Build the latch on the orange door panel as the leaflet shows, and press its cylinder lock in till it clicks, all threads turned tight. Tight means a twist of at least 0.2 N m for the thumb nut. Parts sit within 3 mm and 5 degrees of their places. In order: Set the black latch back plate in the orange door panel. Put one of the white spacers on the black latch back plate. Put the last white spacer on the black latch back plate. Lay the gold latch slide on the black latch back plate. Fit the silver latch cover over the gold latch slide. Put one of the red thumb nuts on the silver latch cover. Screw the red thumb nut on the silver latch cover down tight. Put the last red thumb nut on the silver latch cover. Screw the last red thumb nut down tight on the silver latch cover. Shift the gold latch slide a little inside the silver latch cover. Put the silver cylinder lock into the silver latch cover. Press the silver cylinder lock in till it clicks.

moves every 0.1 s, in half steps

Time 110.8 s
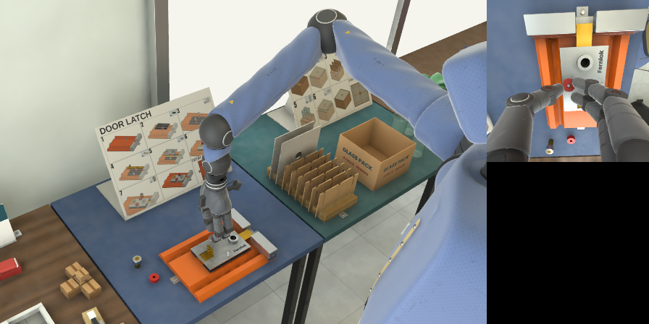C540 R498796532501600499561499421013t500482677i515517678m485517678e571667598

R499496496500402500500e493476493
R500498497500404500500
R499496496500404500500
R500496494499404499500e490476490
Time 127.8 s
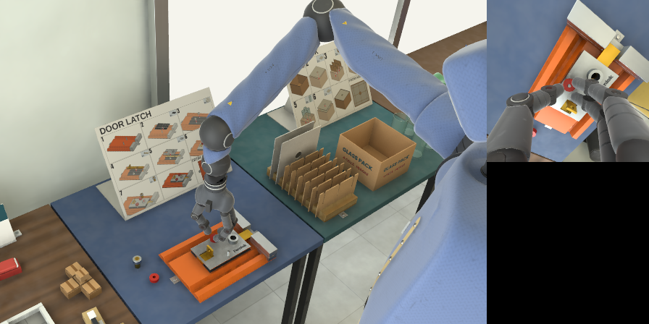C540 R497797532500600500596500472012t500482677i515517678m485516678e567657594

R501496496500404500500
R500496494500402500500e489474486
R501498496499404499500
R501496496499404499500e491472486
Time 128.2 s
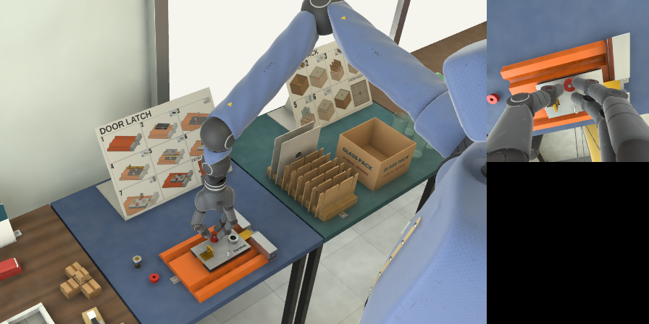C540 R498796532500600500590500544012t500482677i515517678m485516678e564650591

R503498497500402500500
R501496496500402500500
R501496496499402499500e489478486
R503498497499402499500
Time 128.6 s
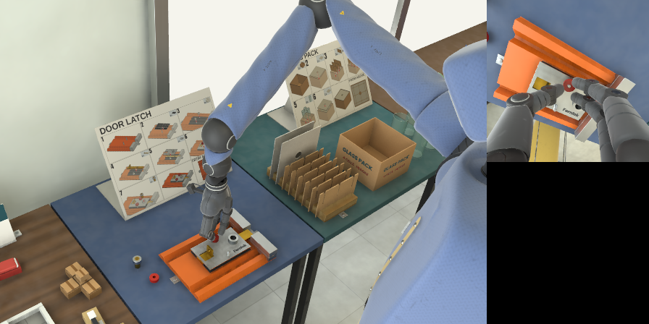C540 R498796531500600500535500594012t500482677i515517678m485516678e562644588

R501498496500404500500e490474485
R503498497500404500500
R503494497499402499500e490472482
R504496499499404499500
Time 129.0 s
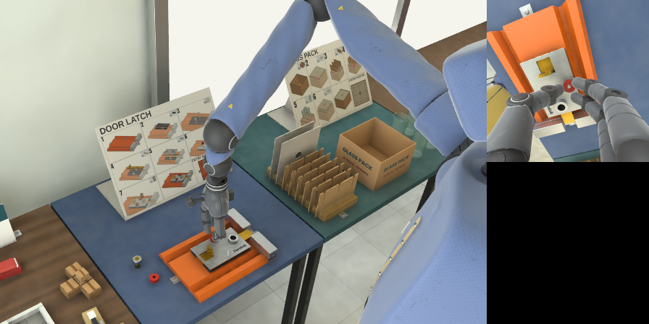C540 R498796531500600500463500593012t500482677i515517678m485516678e559637583

R504498499500420500500
R501498499500448500500e507512510
R500500497500474500500e512528520
R501504499500492500500
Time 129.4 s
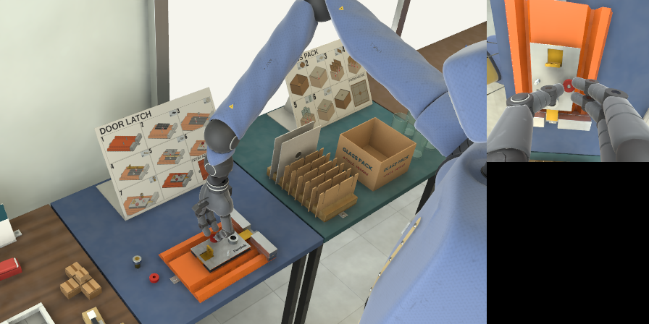C540 R499797531499600500434500575012t500482677i515517678m485516678e560637584

R500508497500498500500
R501514496
R501514496
hold
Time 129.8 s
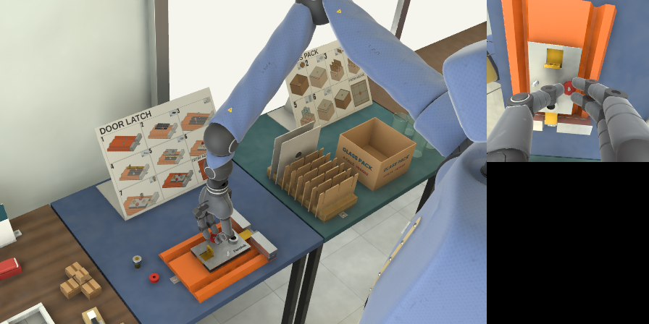C540 R499800531500600500433500575012t500482677i515517678m485516678e559640584

R500502497m500501500
hold
hold
R500500497500542500500e520556534
R499500496501584501500
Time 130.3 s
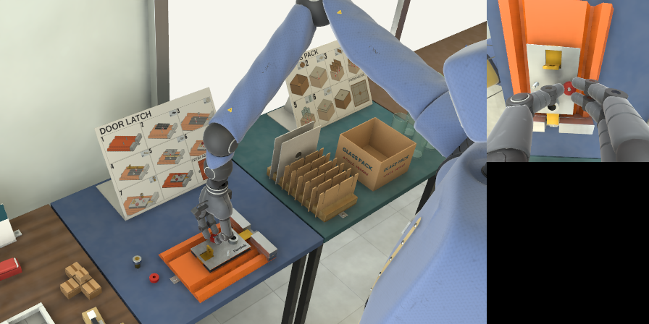C540 R498799531500600500443500582013t500482677i515517678m485518678e561644587

R500500500501598501500
R499496499501600501500
R499496499501602501500
R499498499501598501500m500499500e511532514
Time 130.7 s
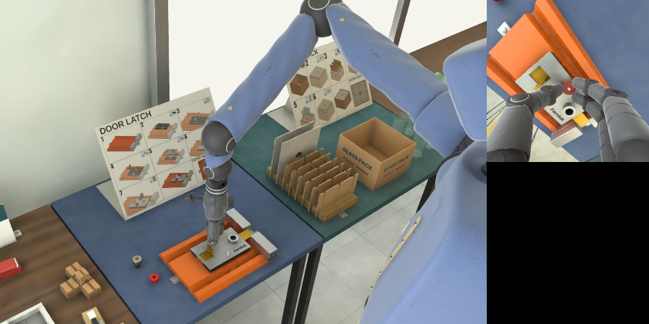C540 R498799531500600500514500599014t500481677i515516678m485518678e564653592

R499498499500596500500m500498500
R500500497500594500500i500501501
R500502497501594501500e507528510
R499500499501596501500
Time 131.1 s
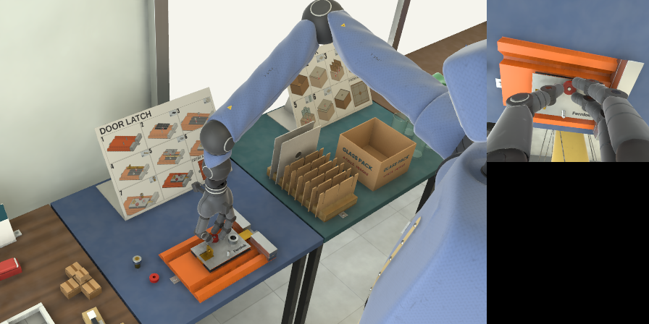C540 R498800532500600500577500564013t500481677i515517678m485517678e566659594

R499502499503598500500m500498500
R500502497503596500500
R500502497501594501500e511530511
R501502499499596501500
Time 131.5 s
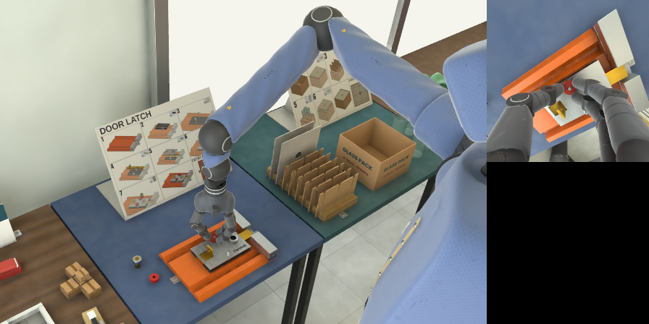C540 R498800532500600500600500495013t500481677i515517678m485517679e568665596

R501500499500594500500i500500499m500498499
R501502499501592501500t500501499e504520504
R500500497501592501500e501504501
R501500496500588500500t500502499
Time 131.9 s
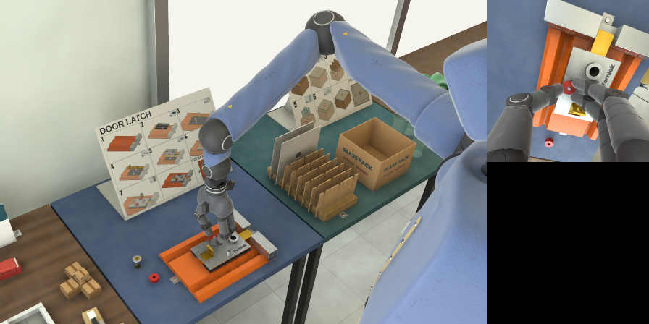C540 R498800532500600500573500432013t500481676i515517677m485517678e570668597

R503500497500590500500t500502500i500500501e511524508
R503500497501594501500
R503500497501594501500t500503500
R503500497500594500500i500501501m500499500
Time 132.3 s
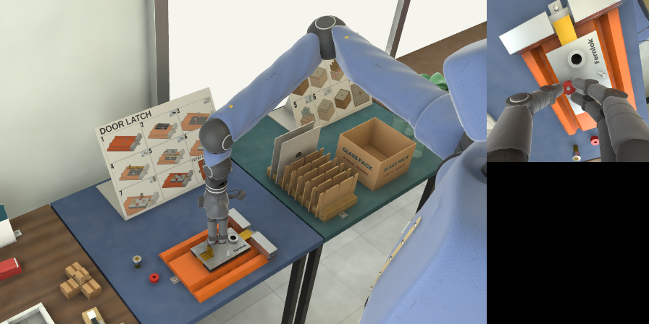C540 R498800533500600500511500401013t500481677i515516678m485516678e572673599

R503500494500594500500
R503500494501594501500t500504499
R503502494501596501500e504514504
R503500494500594500500m500500499
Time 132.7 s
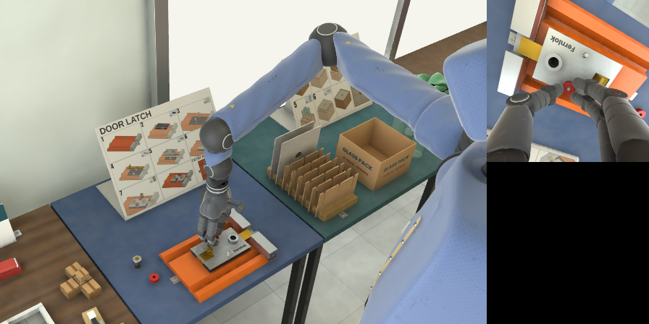C540 R499800533499600500442499418014t500481677i515517679m485516678e574678600

R503500491500594500500
R501502493500594500500e506524503
R500500492500594500500t500504498i500500499
R500500492501594501500
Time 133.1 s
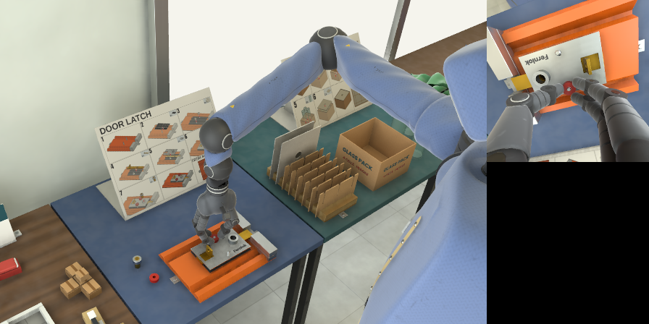C540 R499800532500600499403500477013t500481677i515517679m485517677e574682601

R500500492501594501500t500505498m500500501e504522501
R500498492501590501500t500504499i500499500
R499494493500558500500e500500500
R497488494e501482501
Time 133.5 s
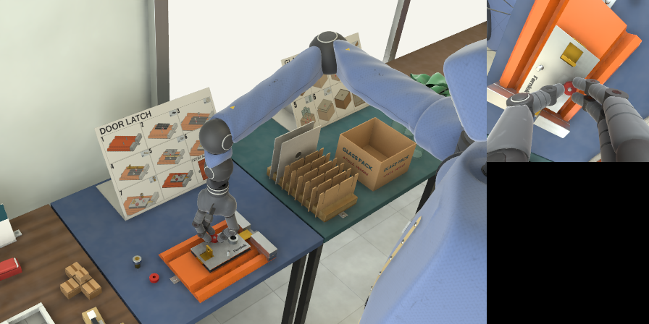C540 R499800532500600500407500536013t500483676i515518678m485518679e575684601

R499482496m500498500e497474503
R503482497500500500500t500501500e499470501
Rt500498501e501480501
Rt500497501
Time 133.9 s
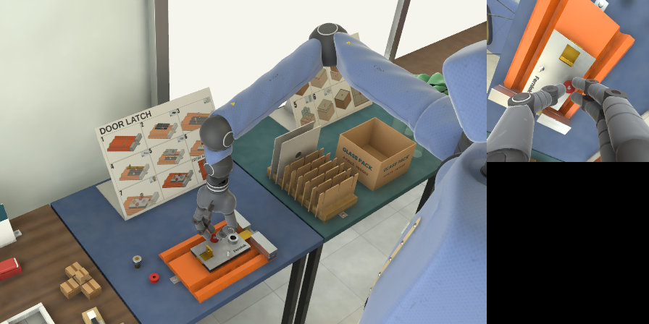C540 R499797531500600500407500538009t500485676i515517678m485516678e574678600

R500498497
hold
Rm500501500
hold
R501496499501482501500t500495500i500505500m500505500
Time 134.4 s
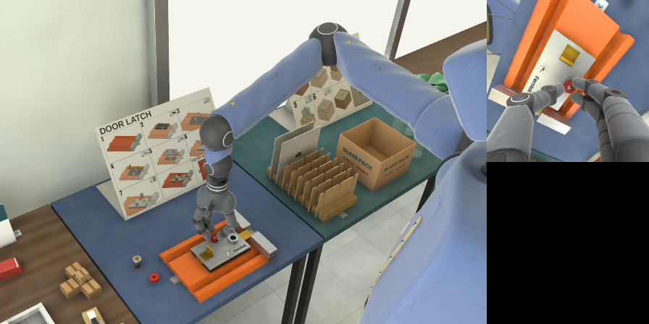C540 R499797531500600500407500537012t500482677i515517678m485517678e574678600

R501498499500444500500
R501498499500416500500e500486500
R500498500500404500500t500498500
R500498500499404499500
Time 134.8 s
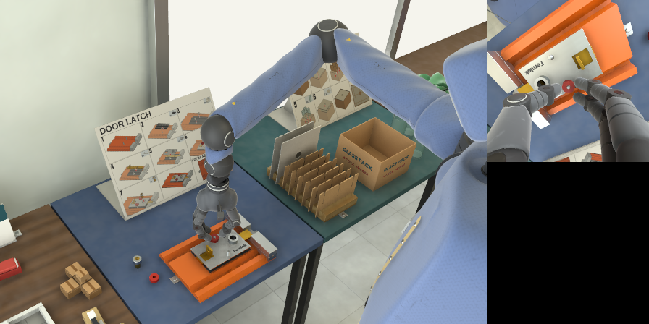C540 R499797532499600500402499483021t500477677i515521678m485521679e573675600

R500496500499404499500e497480497
R500496500500406500500
R500498497500406500500
R500498500500406500500e496482496
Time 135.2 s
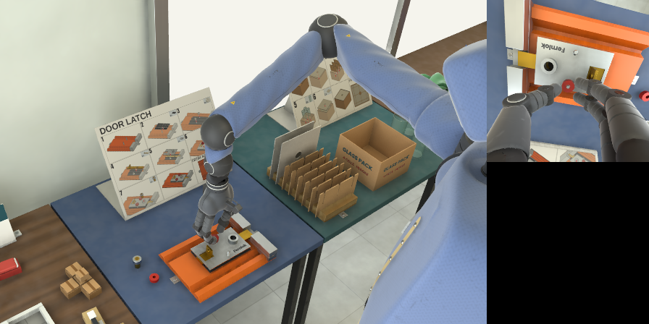C540 R499797532500600499438499422022t500477677i515521678m485521679e572671599

R499496499499404499500
R497496497499404499500e490474493
R499498499500404500500
R499496499500406500500
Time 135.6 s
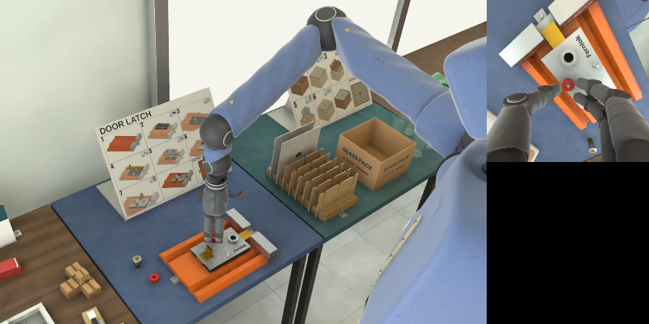C540 R498797532500600499507499400022t500477677i515521678m485521679e570665598

R500500497500406500500e490482490
R497498497500404500500
R499496496500406500500
R500496494500404500500e490480490
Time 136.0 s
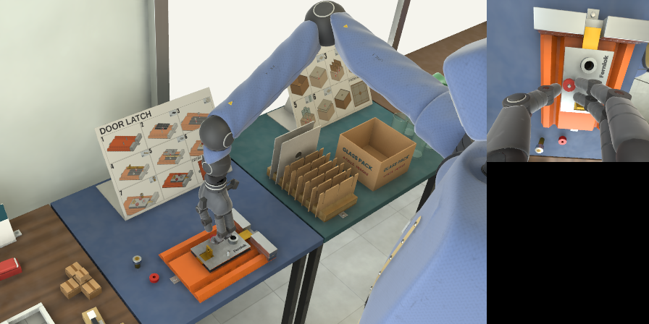C540 R498797532500600500571500430022t500477677i515521678m485521679e568660596

R500496497500406500500
R500496497499406499500e490472487
R500498494499404499500
R500496494500404500500
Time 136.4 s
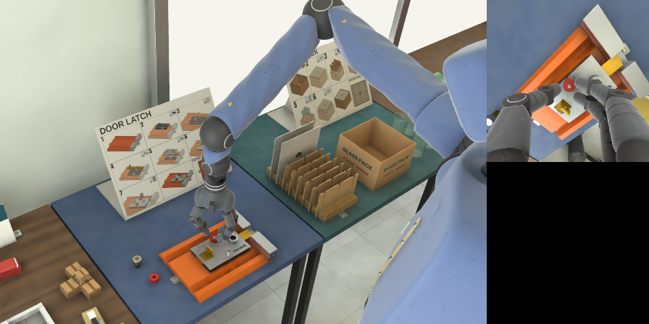C540 R497797532500600500600500495022t500477677i515521678m485521679e566654593

R501496496500404500500
R501496496500404500500e489474486
R501498496500404500500
R501498496499404499500
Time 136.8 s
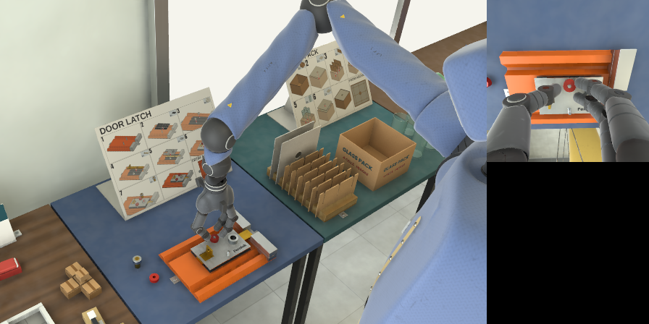C540 R498797531500600500577500563022t500477677i515522678m485521679e563648590

R503498497499406499500e490474485
R503496497500406500500
R503496497500406500500
R503496497500404500500
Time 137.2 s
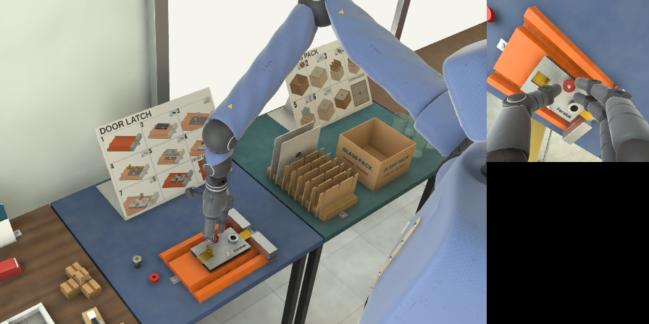C540 R498797531500600500515500599022t500477677i515522678m485521679e561642586

R503498497499406499500e489474483
R504498499499422499500e493488490
R501496496500448500500e507514510
R503502497500474500500e513534521
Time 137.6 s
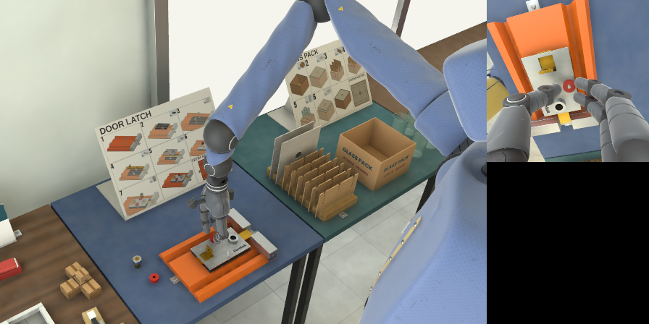C540 R498797531500600500459500591022t500477677i515522678m485521679e560639585

R501510499e509540520
R500514497500498500500e506538517
R500516497e504540516
R500512497e503532511
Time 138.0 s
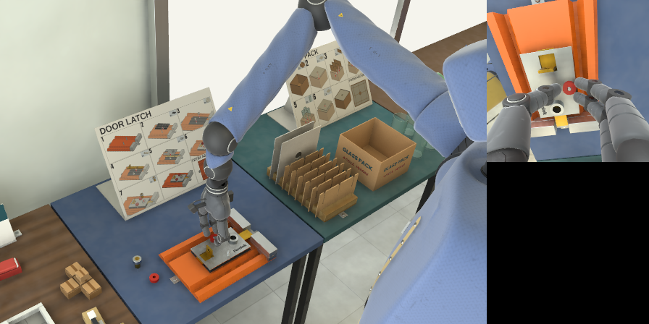C540 R498800531500600500455500589022t500477677i515522678m485521679e562647588

R501508496e500520506
R501502496e500510503
R500498497e501504501
Re501504501
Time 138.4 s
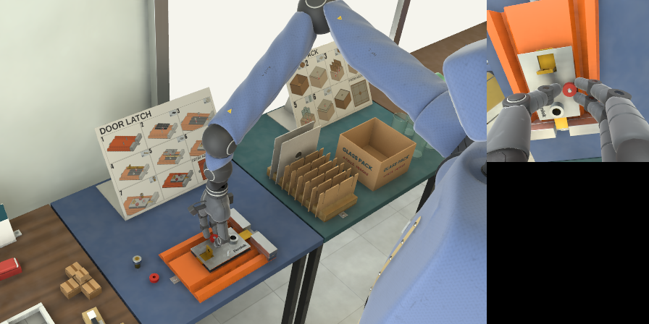C540 R498801531500600500455500589022t500477677i515522678m485521679e562648589

hold
hold
hold
Rt500504500i500496500m500495500
Rt500505500i500495500m500494500
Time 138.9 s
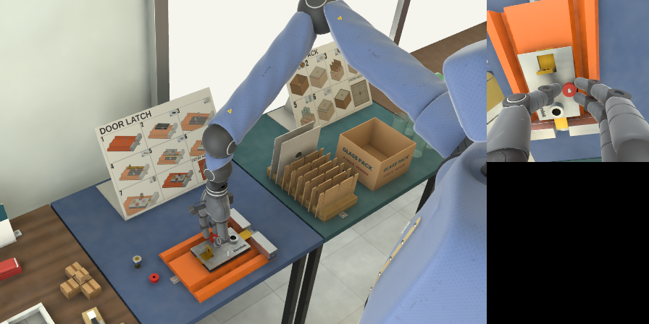C540 R498801531500600500455500589021t500478677i515521678m485521679e562649589

Rt500505500i500495500m500498500
Rt500500499i500495500
Rt500502499i500499499m500496498
Rt500514495i500491496m500487495
Rt500525489i500483492m500479491
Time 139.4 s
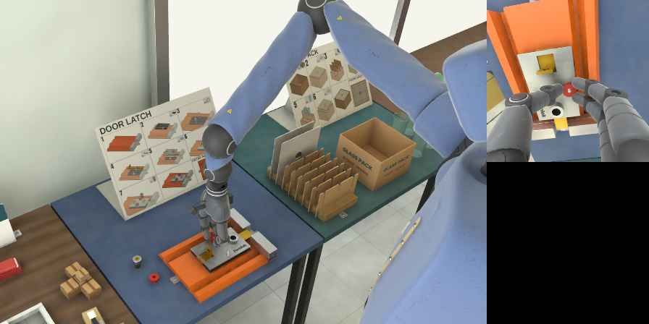C540 R498801531500600500455500589014t500481676i515516678m485518678e562649589

Rt500529486i500479491m500476490
Ri500479491m500475490
Rt500528486i500479491
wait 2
R500496497500520500500
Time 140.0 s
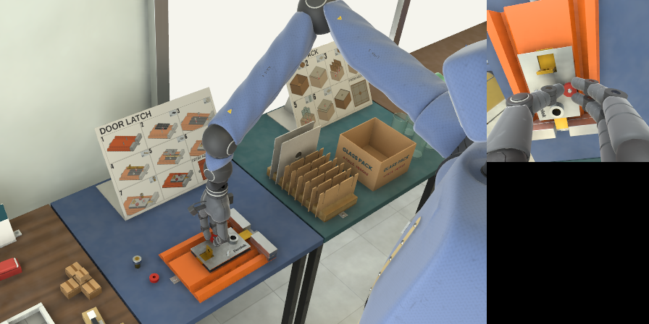C540 R498802531500600500455500589012t500482676i515515677m485517678e562649589

R500496497501542501500
R500496497501548501500
R500496497500548500500
R499496496500548500500e516544521
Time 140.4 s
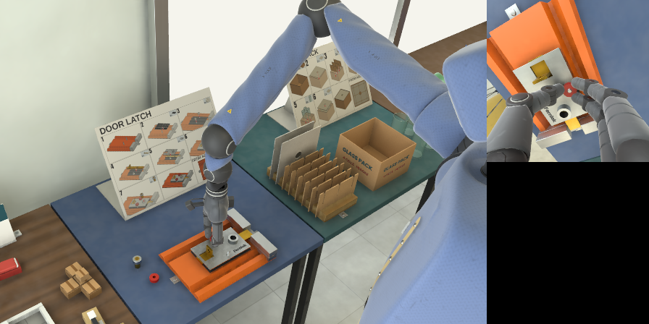C540 R498802531500600500487500599012t500482676i515515677m485518678e563652590

R500496497500548500500e519554524
R500496497500546500500t500529484i500478490m500474488
R500496497501546501500t500530483i500477489m500473487
R500496497501548501500
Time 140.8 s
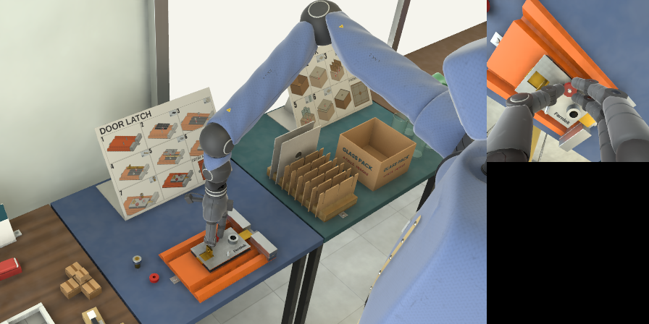C540 R498802531500600500524500597011t500483676i515515677m485518678e565660594

R500496497500548500500t500530484
R500496497500548500500
R500496497501548501500
R500496497501548501500
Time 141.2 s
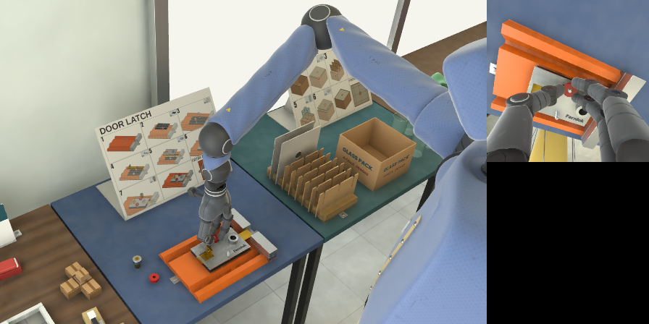C540 R498802531500600500557500582011t500483676i515516677m485518678e567663595

R500496497500548500500e503512503
R501496496500548500500
R501496496501548501500
R501496496501546501500
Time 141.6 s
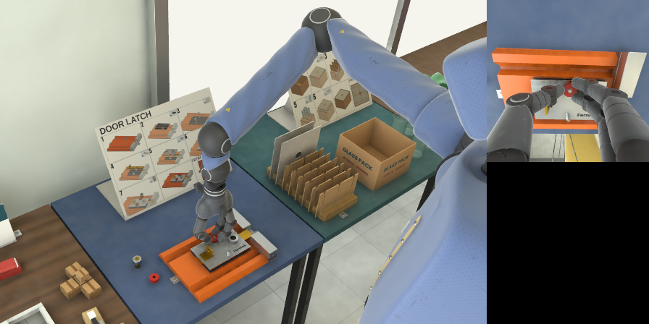C540 R497802532500600501583499556011t500483676i515516677m485518678e567666596

R501496496500544500500
R501496496500536500500
R500498497500494500500
hold
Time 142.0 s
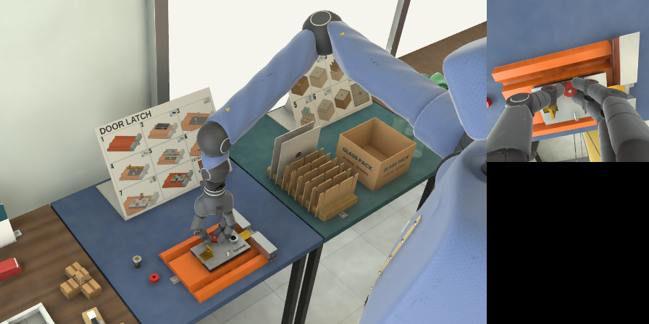C540 R497802532501600500591499541011t500483676i515516677m485518678e568668596

R501496496
hold
hold
R501496496501516501500
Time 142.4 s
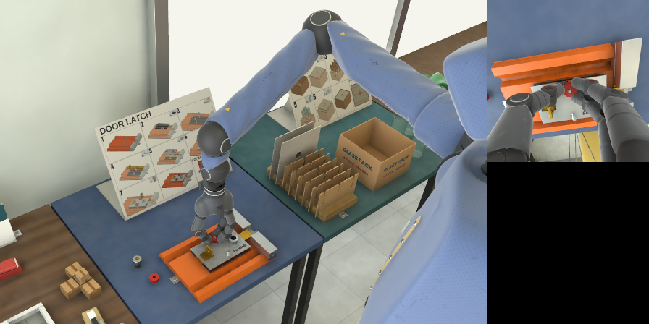C540 R497802532501600500591499542011t500483676i515516677m485518678e568667596

R503494494500534503500
R503494494500540503500
R503494494501540501500
R501494493500540500500e499504499
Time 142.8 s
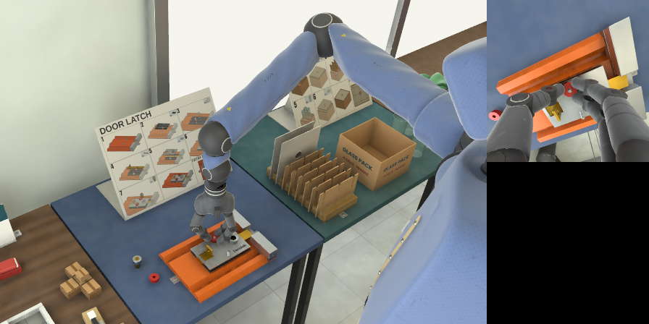C540 R497801532500600500599500515011t500483676i515515677m485518678e569670597

R501494493500538500500
R501494493500524500500
R501494493500510500500
hold
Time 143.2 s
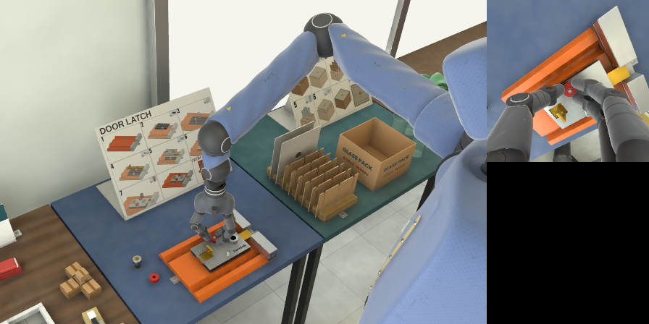C540 R497801532500600500600500501011t500483676i515515677m485518678e569670597

hold
R500498497500500500500
hold
hold
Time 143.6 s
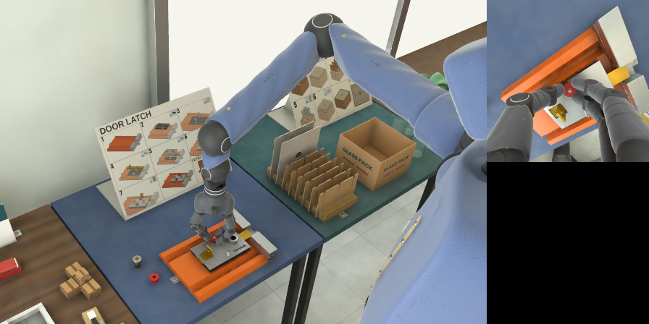C540 R497802532500600500600500502011t500483676i515515677m485518678e569670597

hold
R500498497500500500500
hold
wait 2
R500498497500500500500
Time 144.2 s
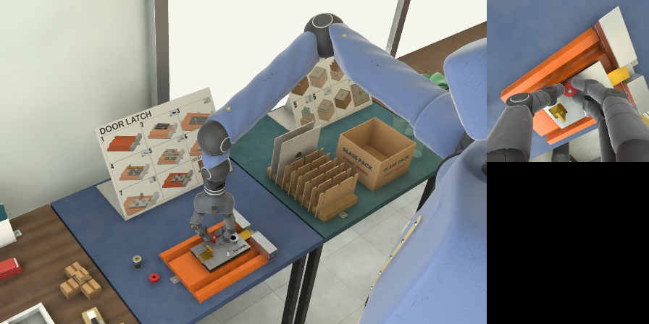C540 R497802532500600500600500503011t500483676i515515677m485518678e569670597

hold
hold
hold
Rt500524488i500481492m500477491
Rt500510496i500493497m500491497
Rt500499500i500501500m500501500
Rt500498500i500502500m500502500
Rt500498500i500502500m500502500
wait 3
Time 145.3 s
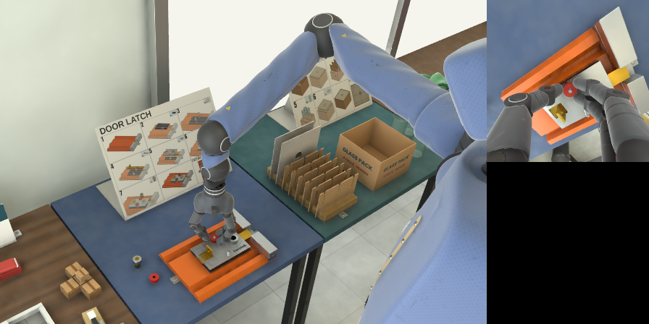C540 R497801532501600499600499503017t500480676i515518678m485521678e569670597

R501476493501504501500t500493500i500508500m500507500
R500456489t500492500i500510500m500508500
R490450485503492503500t500494500m500505499
R479456479504480507500i500503501m500501500
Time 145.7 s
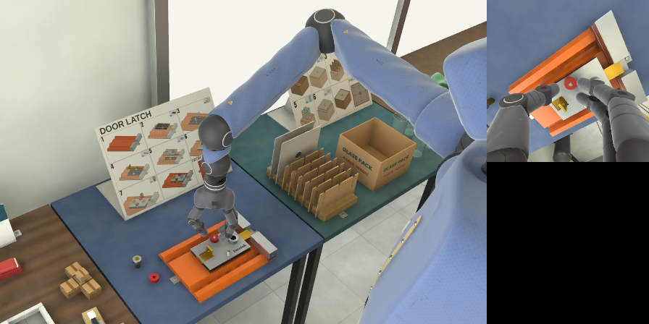C540 R496795531499600500600501504032t500473676i515527678m485527678e569666597

R470462471506472511500
R467470465507466515500i500499500
R463476464510460521500e486484489
R460480461513454524500e484484487
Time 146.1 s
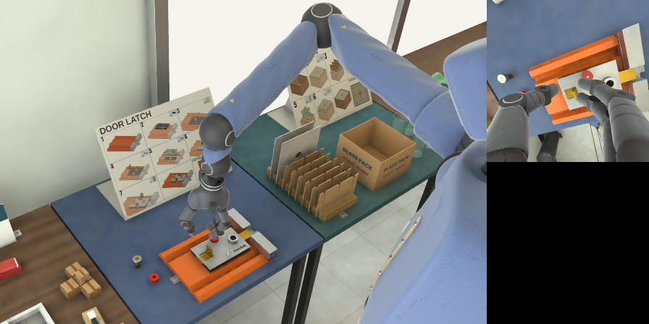C540 R489788524486599505595512530032t500472676i515527678m485527678e565661594

R457486458514450522500e481488485
R456492454516446518500
R451494455513444507500
R449500455510444493500
